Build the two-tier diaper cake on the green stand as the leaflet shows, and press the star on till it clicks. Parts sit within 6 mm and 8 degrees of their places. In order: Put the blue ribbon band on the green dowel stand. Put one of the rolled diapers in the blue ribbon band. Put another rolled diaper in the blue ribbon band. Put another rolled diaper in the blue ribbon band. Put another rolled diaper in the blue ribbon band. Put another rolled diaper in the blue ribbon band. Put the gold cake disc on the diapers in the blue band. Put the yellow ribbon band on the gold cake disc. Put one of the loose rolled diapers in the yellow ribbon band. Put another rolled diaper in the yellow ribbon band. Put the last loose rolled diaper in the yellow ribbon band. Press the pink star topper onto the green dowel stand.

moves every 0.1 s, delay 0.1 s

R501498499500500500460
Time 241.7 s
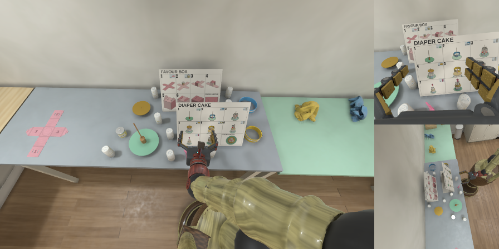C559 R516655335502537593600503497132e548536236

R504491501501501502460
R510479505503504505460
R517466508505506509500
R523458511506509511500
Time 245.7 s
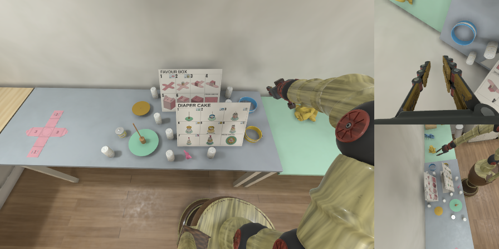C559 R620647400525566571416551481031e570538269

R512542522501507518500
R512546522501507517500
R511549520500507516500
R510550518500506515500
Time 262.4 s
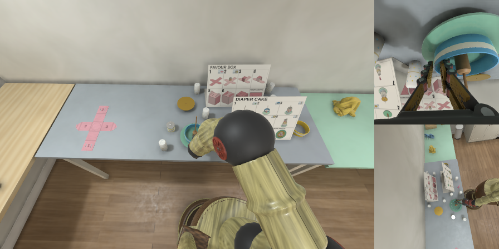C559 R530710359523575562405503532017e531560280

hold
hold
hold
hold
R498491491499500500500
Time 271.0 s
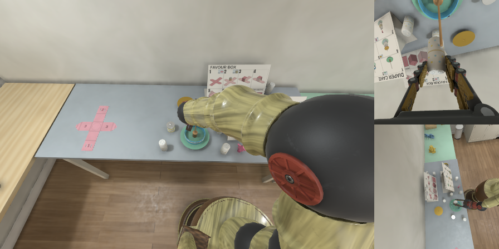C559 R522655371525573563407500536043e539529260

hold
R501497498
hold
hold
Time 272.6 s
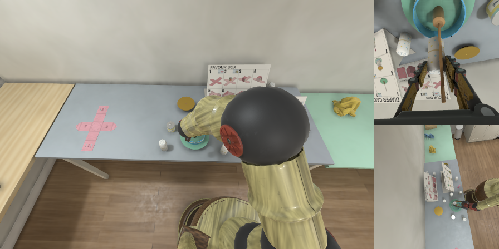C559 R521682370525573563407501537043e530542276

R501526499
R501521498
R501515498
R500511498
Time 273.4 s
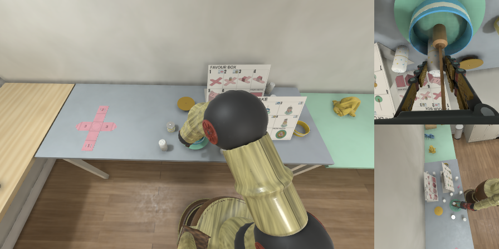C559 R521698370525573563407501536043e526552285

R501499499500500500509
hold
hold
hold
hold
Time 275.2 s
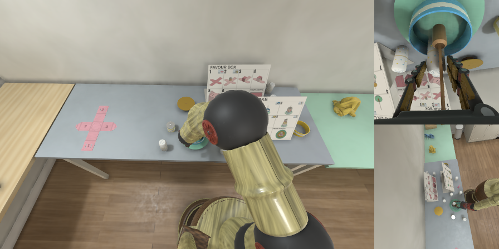C559 R521697369525573563407501536052e526551283

R488462468
R488460465
R491463466
R504473468499498500500
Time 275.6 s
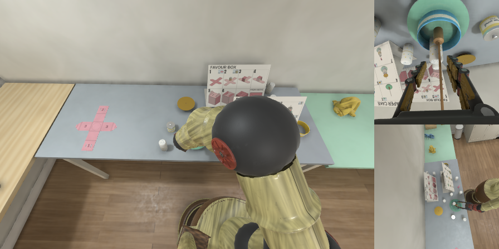C559 R517685359525573564407500536052e528540270

R519485470499496500510
R536496474499494500500
R547503479499493500500
R553507484499494500500
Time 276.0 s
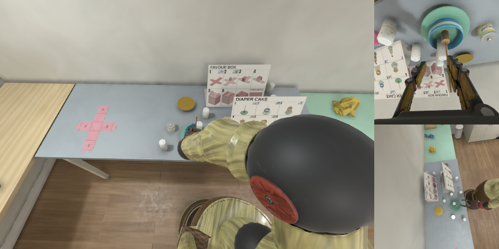C559 R523676346521574564405500531052e537533258

R554508488499495500500
R554508491498495500500
R554509492498495500500
R550508493499495500500
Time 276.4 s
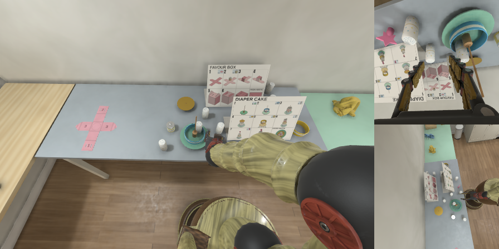C559 R544680341514575564402500522062e548535250

R545506493499496500500
R538504494499497499500
R528503495499498499500
R521502497499498500500
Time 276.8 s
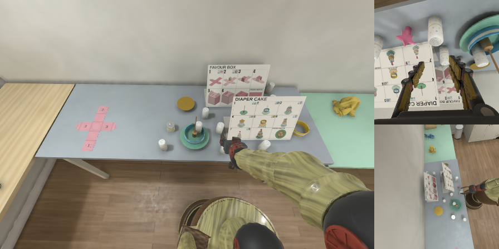C559 R562683339509576564401499515062e554541240

R519501498
R520501497500499499500
R520501496500499499500
R523501496499498499500
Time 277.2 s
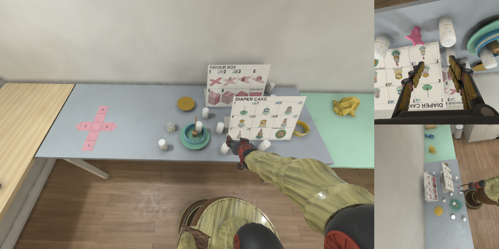C559 R570685339508577563401500513062e556544238

R533502496499497500500
R542503495499496500500
R550505493499496500500
R554504492499495499500
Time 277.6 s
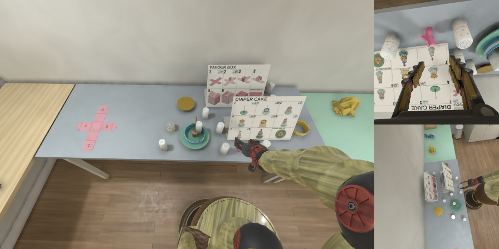C559 R581686338505578563400500509062e562540248

R555504491499495499500
R555503492499495499500
R553502493500496499500
R548502494500497499500
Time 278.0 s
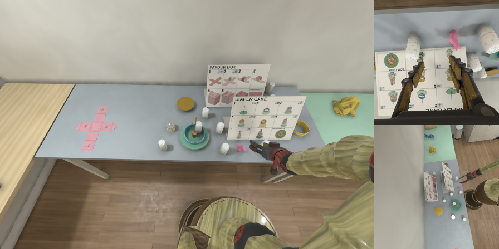C559 R604689334499579561400499500062e577539258

R538502495
R528501497
R514499498
R504498499
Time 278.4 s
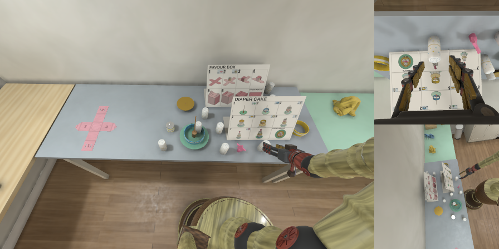C559 R620690333497579562400499497062e589540260

hold
hold
hold
hold
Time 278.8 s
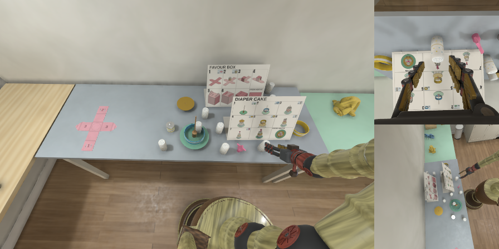C559 R622690333498579562400500498062e589540260

hold
R498499499
hold
hold
hold
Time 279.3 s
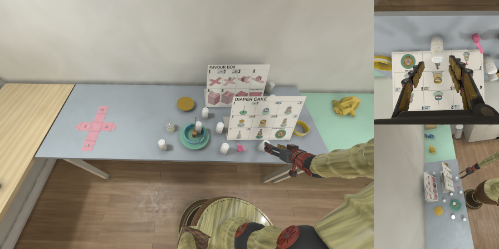C559 R622690333498579562400500498062e589541260

R499506504
R498514508
R497519511
R498518512
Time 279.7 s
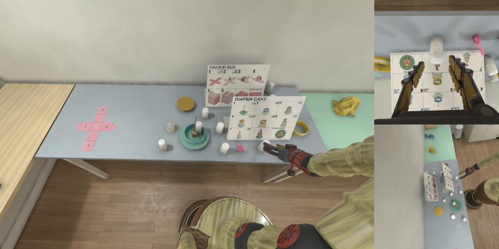C559 R621693335498579561400500498062e591543263

R498517512
R499515510500500500460
R499511509500500499460
R499509507501500499460
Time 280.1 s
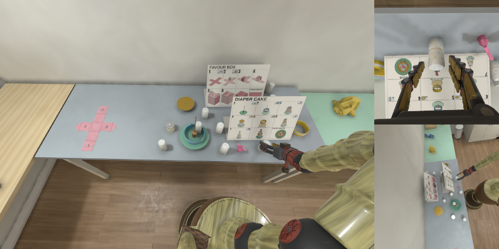C559 R621701340498579561400500497062e594549269

R499505504501500500500
R499501501500500500460
R500498500500500500460
R499498499500500500460
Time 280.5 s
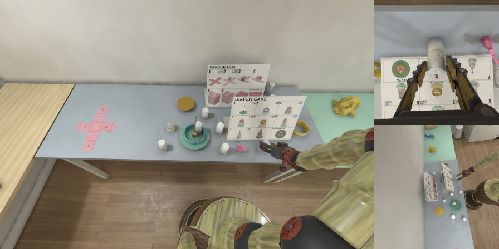C559 R621704342498579561400500497044e595552271

R499499498500500500490
R499499499500500500490
R499498499500500500490
hold
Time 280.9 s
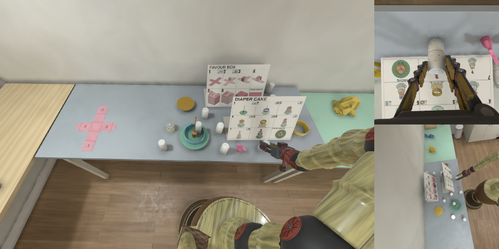C559 R621704342498579561400500497043e595552271

hold
R499487499
R497475500
R488463504500497500500
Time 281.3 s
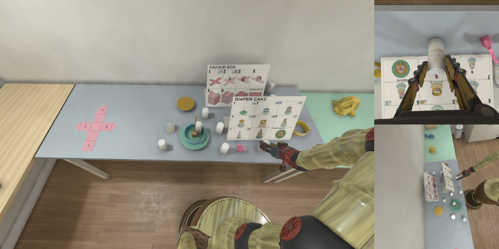C559 R620703342498579561400500497043e594551270

R476459509500494500500
R466460514500492500500
R459464516500491500500
R455469515500490501500
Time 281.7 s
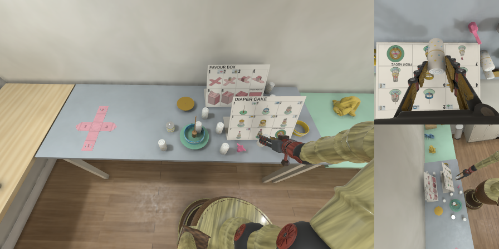C559 R612687345495579561400501491043e584539266

R453472514501490501500
R450478511501489501500
R447483509501489501500
R446487508500489501500
